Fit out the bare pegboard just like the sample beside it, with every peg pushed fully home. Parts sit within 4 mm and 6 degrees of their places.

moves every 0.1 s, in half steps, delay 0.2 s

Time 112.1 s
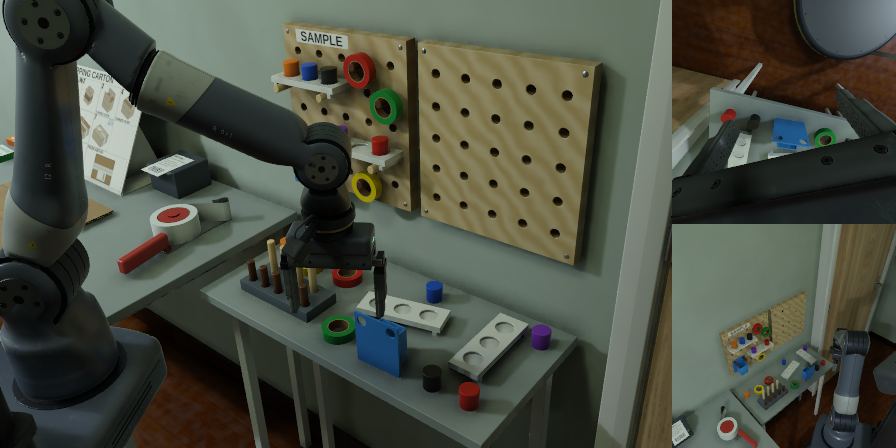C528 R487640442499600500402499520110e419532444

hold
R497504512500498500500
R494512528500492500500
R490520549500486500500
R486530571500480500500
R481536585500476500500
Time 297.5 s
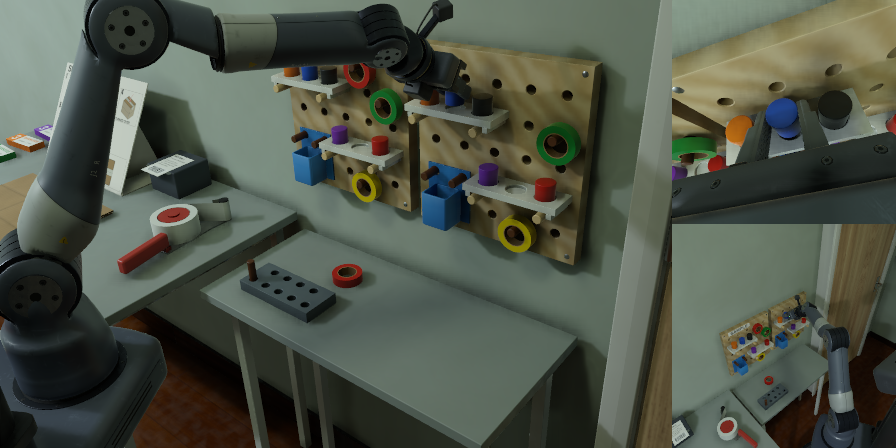C528 R541591523555558560574501432031e431540460

R498504500
R498500500
R498500500500502502500
hold
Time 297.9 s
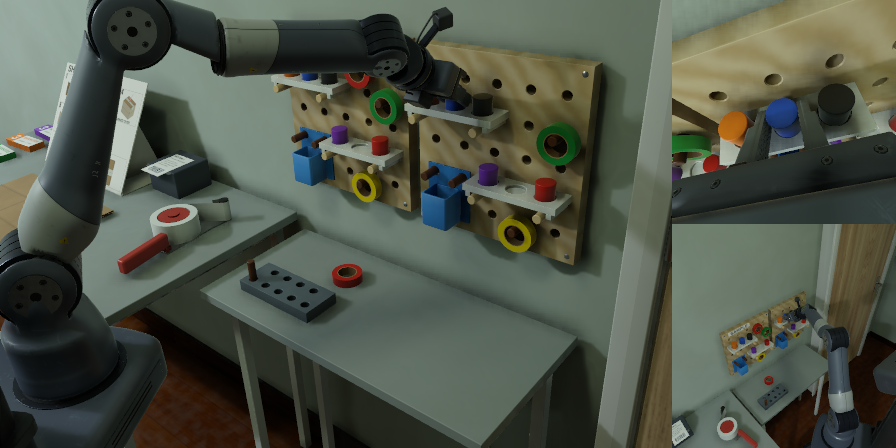C528 R541594523555558560573500432031e432540461

R498500500500500500500
hold
hold
R500498500
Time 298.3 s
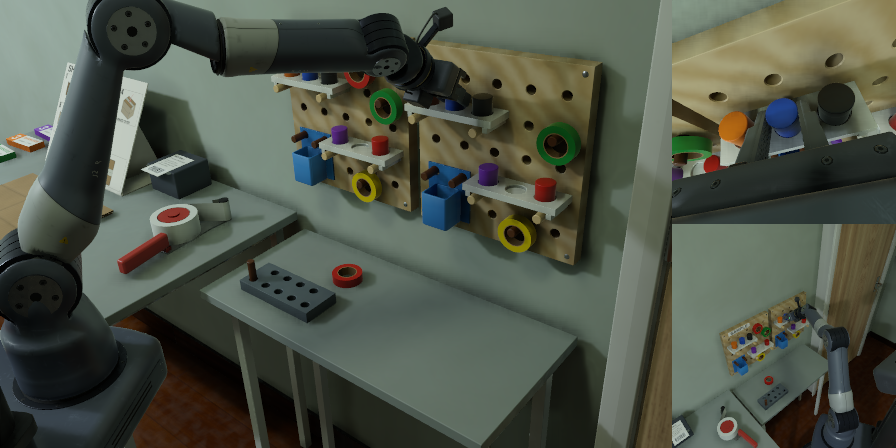C528 R541594523555558560573501431031e432540461

R500494502
R500488502500500498500
R498484500
R498482498
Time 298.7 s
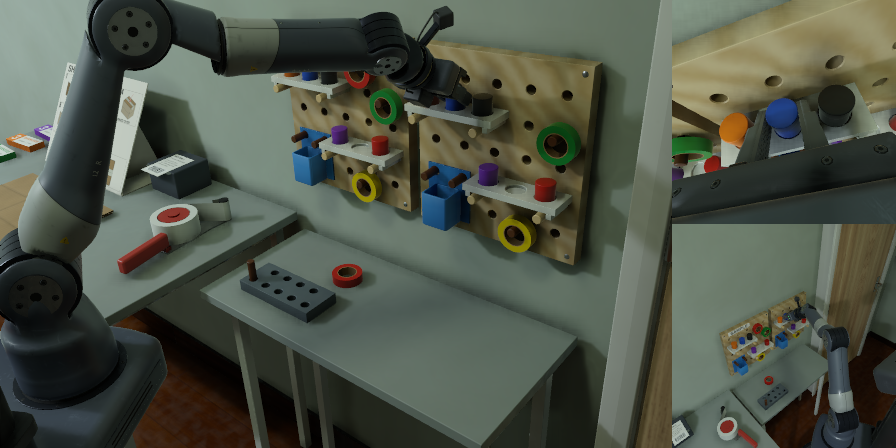C528 R542593523555558560573501432031e432540461

R498482498
hold
hold
R500498500
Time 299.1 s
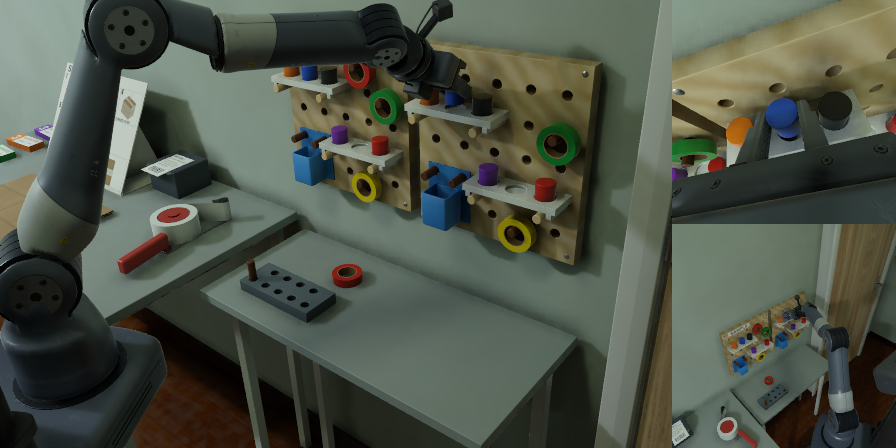C528 R542590523556558560573500432031e431540460

hold
R498498500500500502500
R498502500496500506500
R498508500489500511500
R498512500483498515500
R498514500483498517500
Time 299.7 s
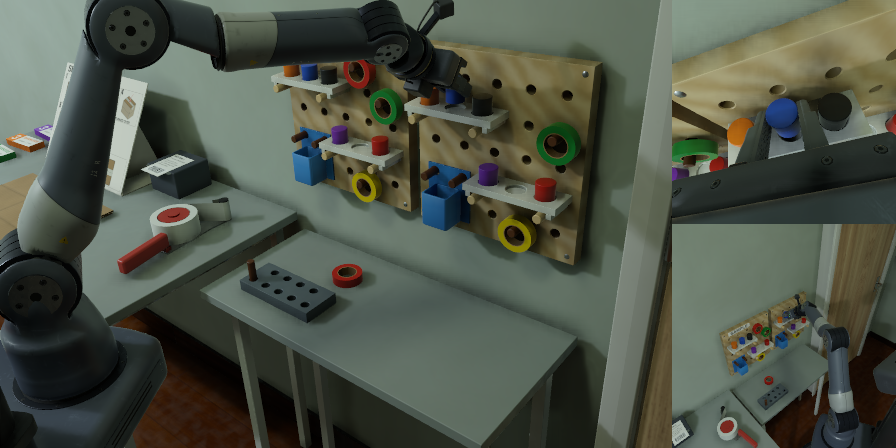C528 R542590523555559559573501432031e432540461

R498514498487500513500
R498516498493500507500
R498508500498500502500
hold
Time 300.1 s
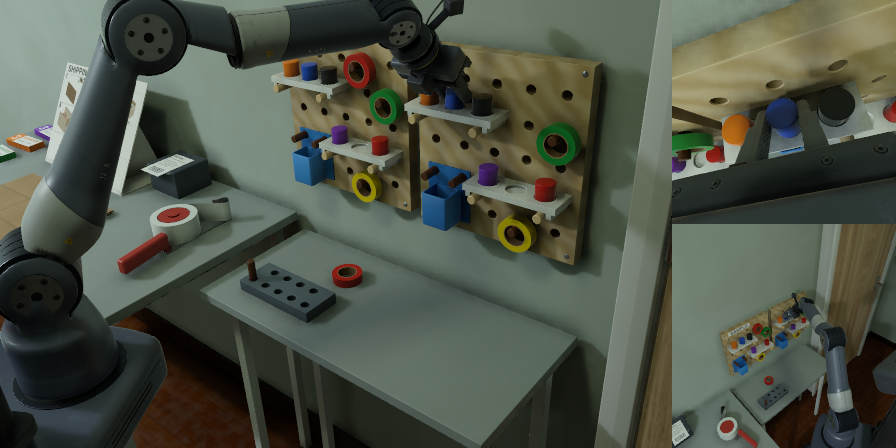C528 R542593523547572552574501432031e436543463

hold
R498502500507500493500
R500496500515500485500
R498496500517500483500
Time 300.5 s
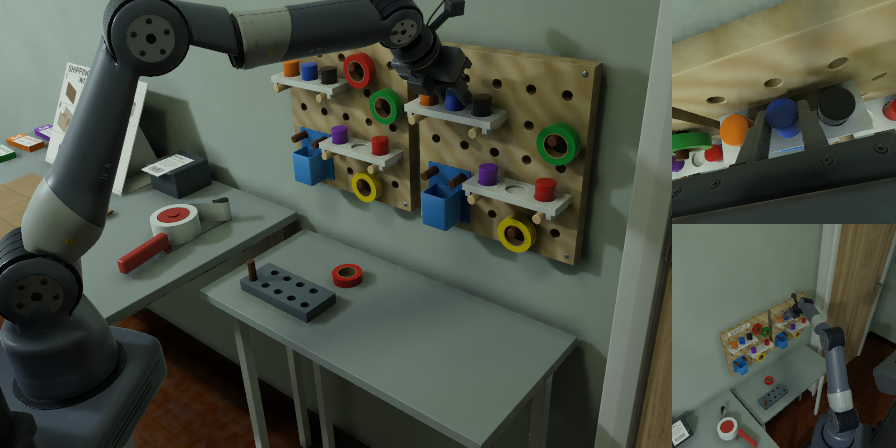C528 R542594523547572551573501432031e436543463

R498498498515500483500
R498500498511500489500
R498502498
hold
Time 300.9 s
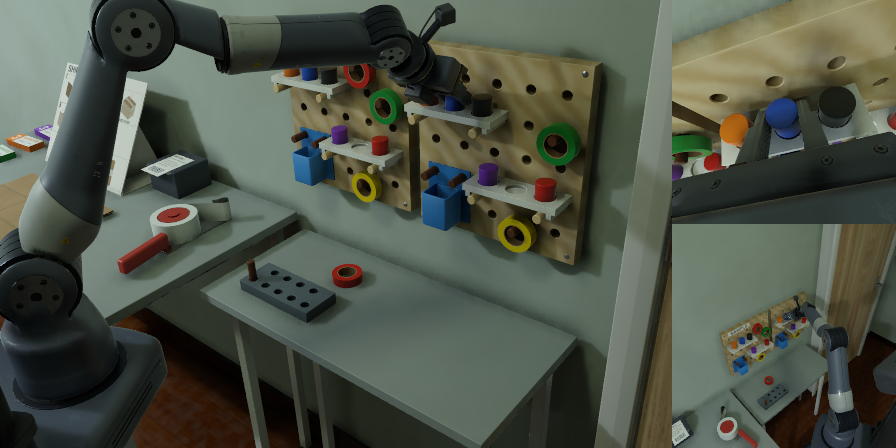C528 R542594523554560559573500432031e432540461

hold
hold
R498498500500500500510
R498498500500500500509
hold
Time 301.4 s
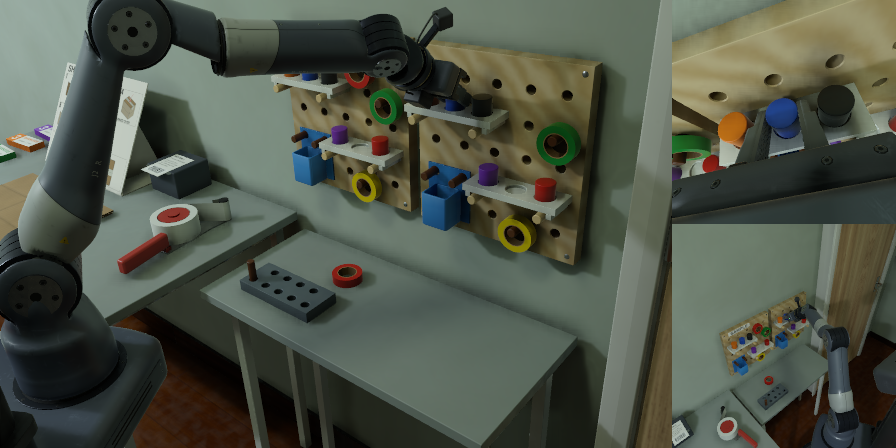C528 R542594523555558560573500432031e432540461

hold
R494490496
R487474487
R477464482498500500500
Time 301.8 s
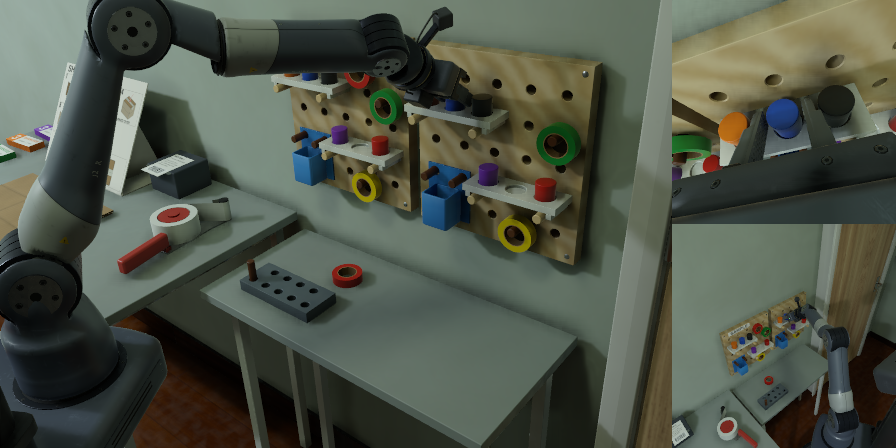C528 R542594523555558560573500432040e432540461

R469468481496496500500
R455484484490490499500
R435508491484484501500
R420530501480480502500
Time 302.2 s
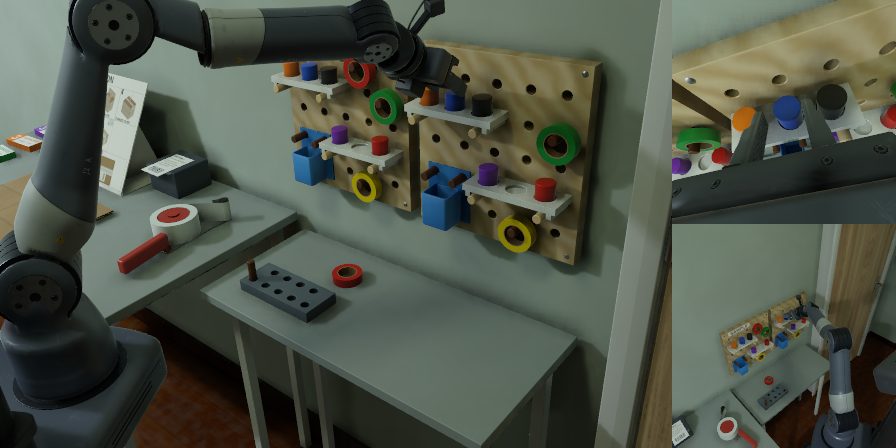C528 R537588520555558560574499433040e427537458

R411550509476476504500
R408562517474474504500
R412568521474472504500
R416574525474472504488
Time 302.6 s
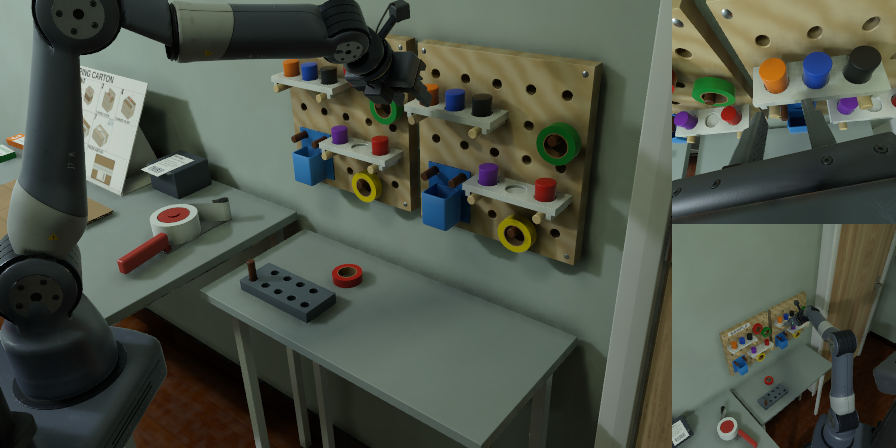C528 R521594519545568558583491445040e418533457

R419576527476472504500
R421580530475472506500
R425580530475472506500
R427580530476472504500
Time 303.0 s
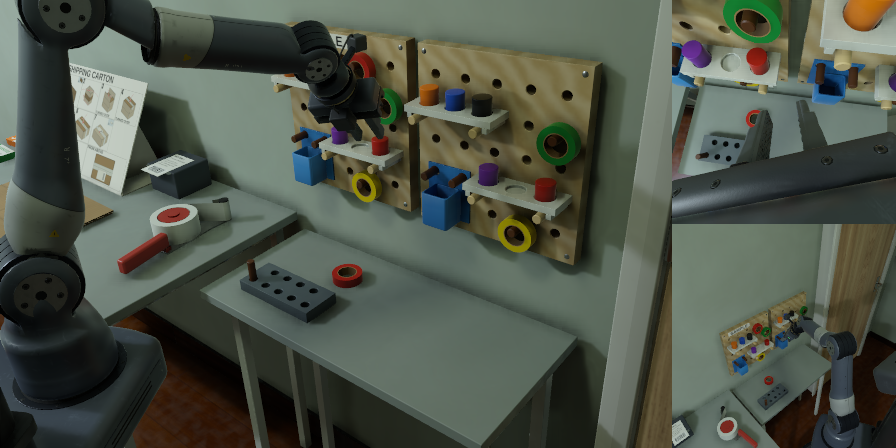C528 R502610524532579552593484467028e414532459

R427580528478472504500
R425578528478472504500
R425578528478472504500
R426578526478472504500
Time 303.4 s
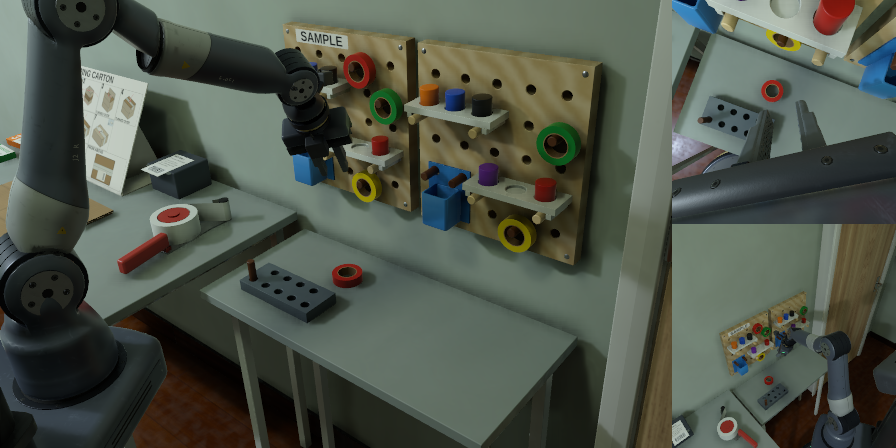C528 R486628530520589542598483490028e415533465

R428578526478472504500
R426580526478472504500
R428576524480472504500
R424576522480472504500
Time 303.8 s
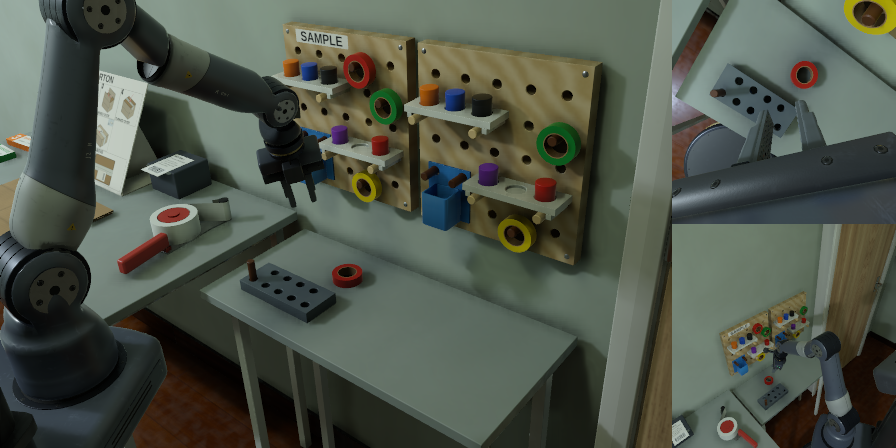C528 R469646536509596528598486515028e417537474

R426576522480472502500
R430574520480474502500
R434570521480474502500
R447554516484480503500
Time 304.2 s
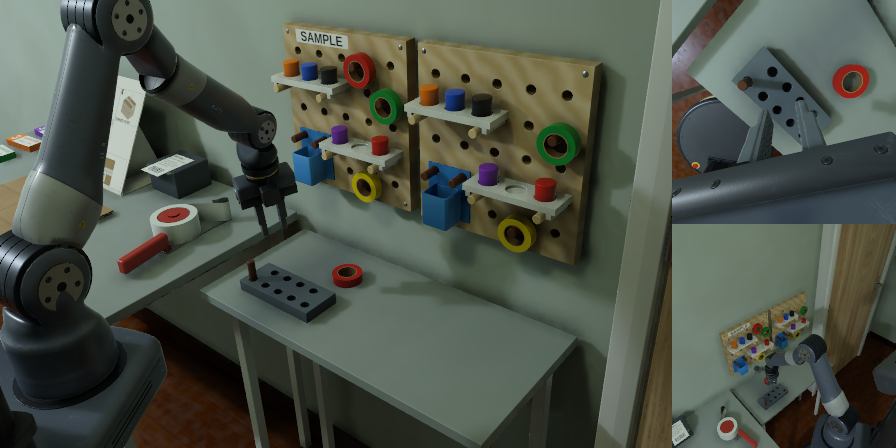C528 R455660540503599515593491534028e418543487

R461538511490486503500
R478522504494492502500
R490508501498496500500
hold
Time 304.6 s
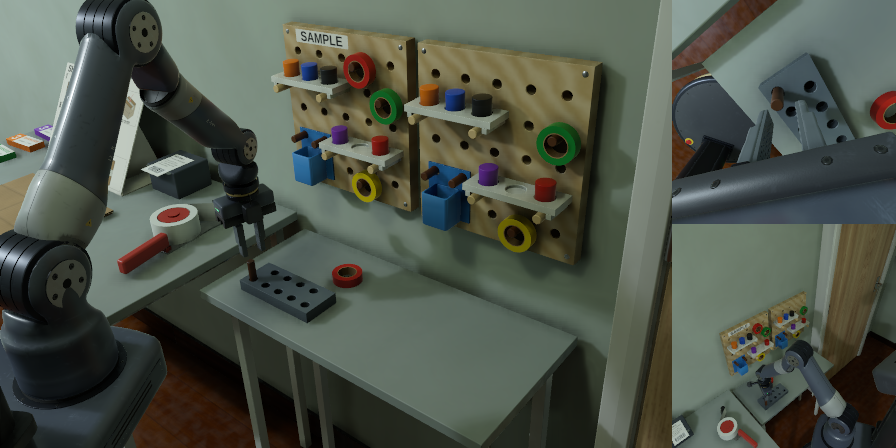C528 R442674544500600502586499551028e416550499

hold
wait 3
R502500498
hold
hold
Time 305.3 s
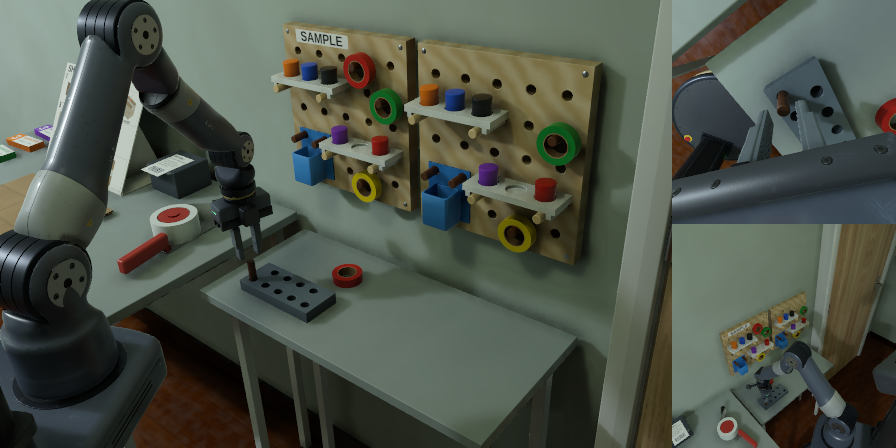C528 R440676545500600500585500553028e416551500

hold
R498506496
R499514492
R499526492
R500532496
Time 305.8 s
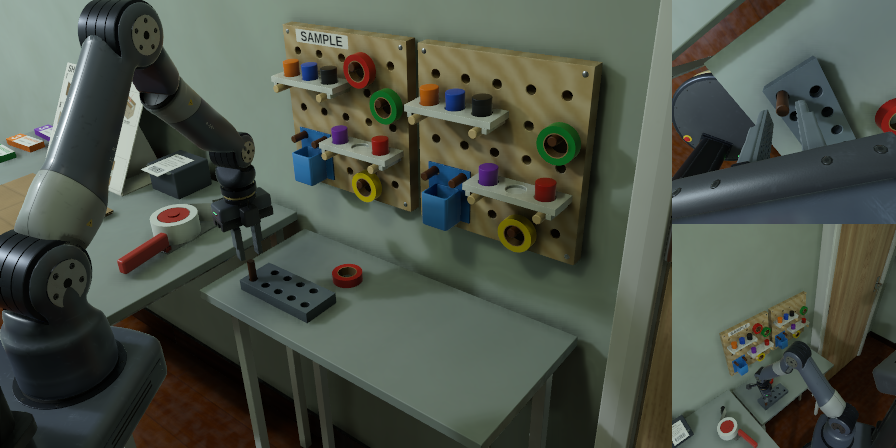C528 R440677545500600500585500553028e416551500

R500534498
R500528498
R500516498
R500504500
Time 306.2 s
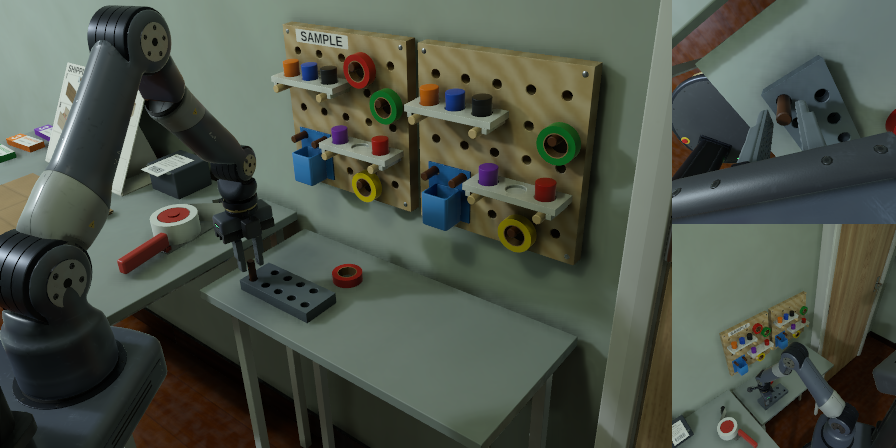C528 R440683544500600500585500553028e418555503

hold
hold
R500498498502500500472
hold
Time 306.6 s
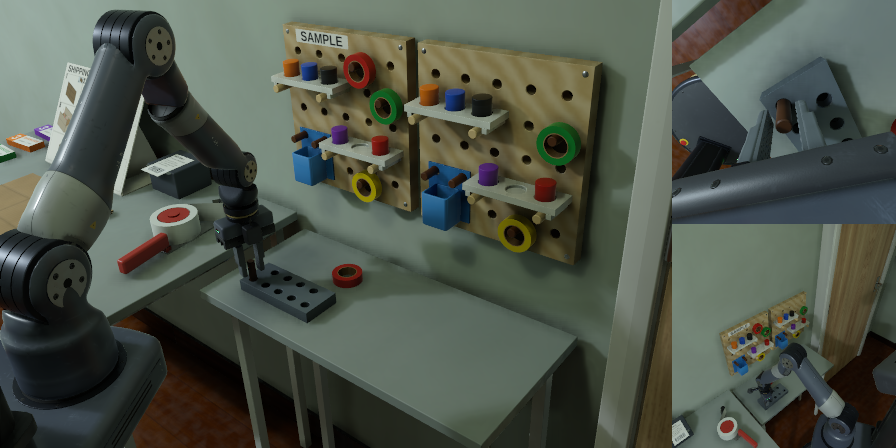C528 R440686544500600500585500553028e419556504

hold
hold
R498496498
R498478498
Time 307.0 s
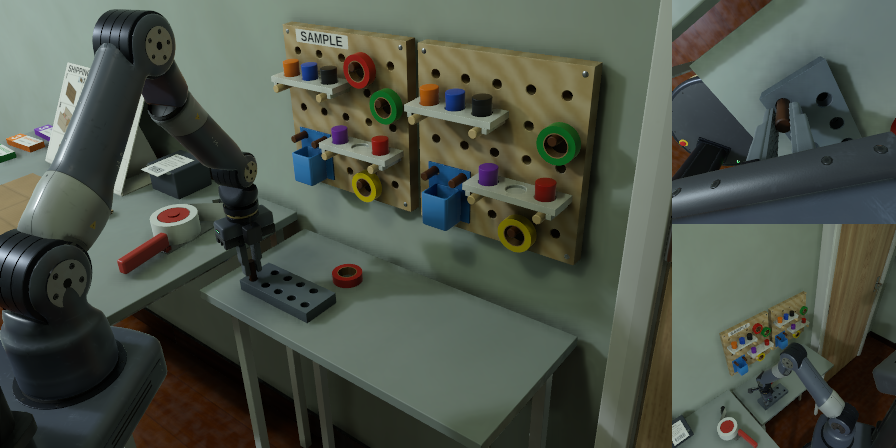C528 R440686544500600501585500553015e419556504

R502460498
R515454493500498496500
R529452486503496488500
R548444476508494481500
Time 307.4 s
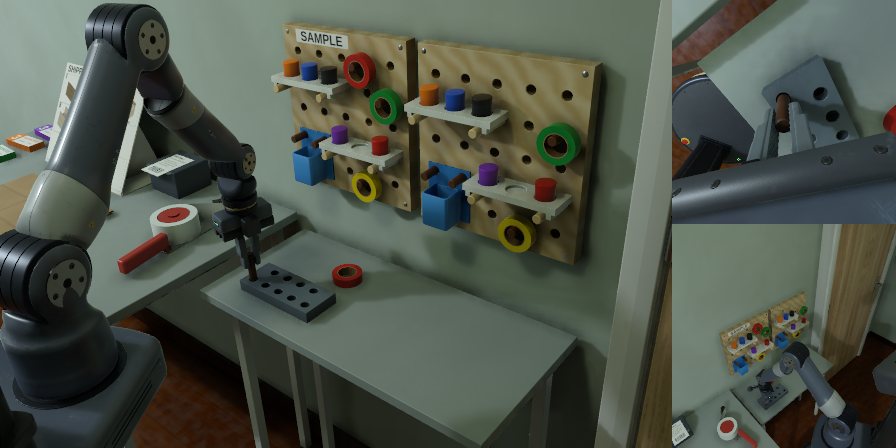C528 R441680544501600501584499554015e418553502

R565438467510490475500
R575434462510490471500
R579432462511490469500
R582430461511490467500
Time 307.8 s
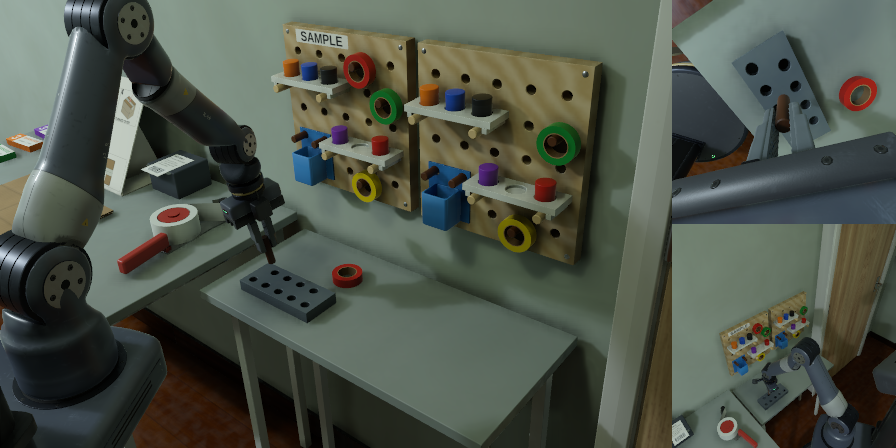C528 R452668538516598508580483558015e416545492

R580430458511490465500
R578430458511490467500
R578428460511490467500
R578428460511488469500
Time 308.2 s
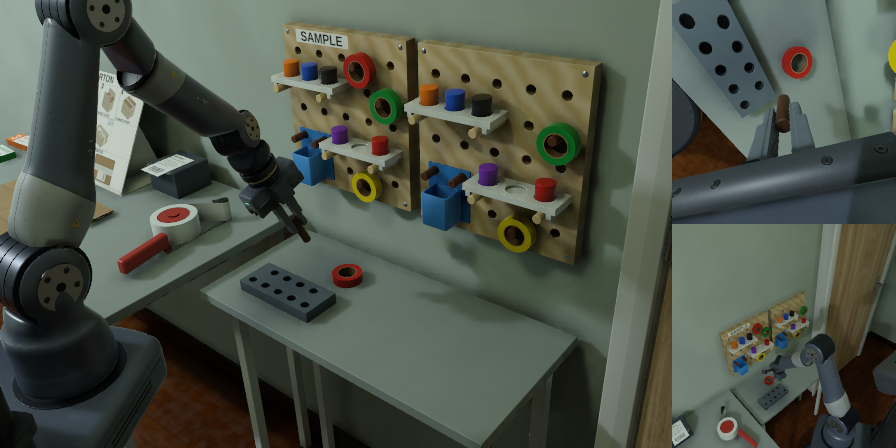C528 R470653530538590519568459561015e413537478

R578428460513488469500
R578428460515490469500
R578428458515490469500
R576428458515490469500
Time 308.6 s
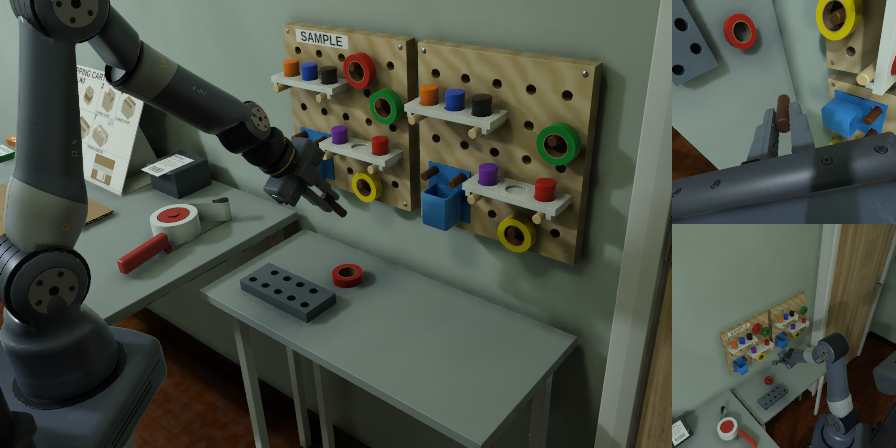C528 R487637522556577531550439561015e411532467

R572428458515490469500
R572428458515490467500
R569428462513492467500
R572426460513492467500
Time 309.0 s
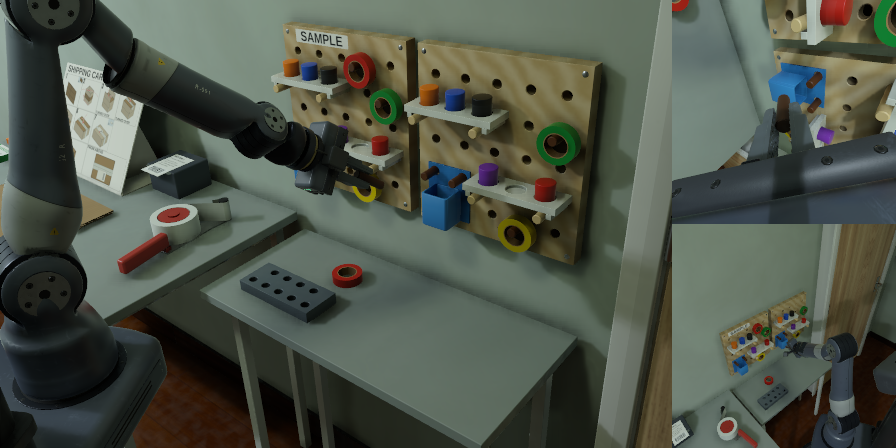C528 R502624514567560543532424557015e410530459

R570426460513492469500
R566426457512492471500
R566426457510490473500
R572430460508488475500
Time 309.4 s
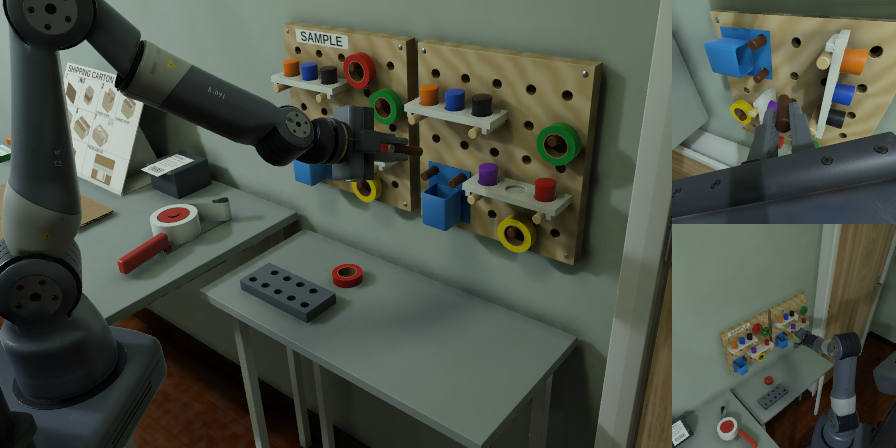C528 R517608506576538553508414550015e413531454

R577436464508486475500
R585450473506486476500
R590462483506486478500
R591476495508486479500
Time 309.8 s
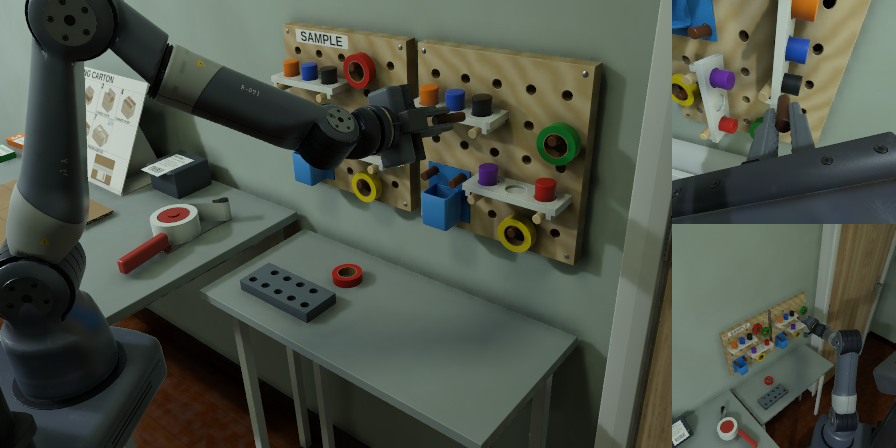C528 R536591497576516563484411543015e421533450

R584486503506486480500
R564494507503488486500
R539496509503492490500
R518498505
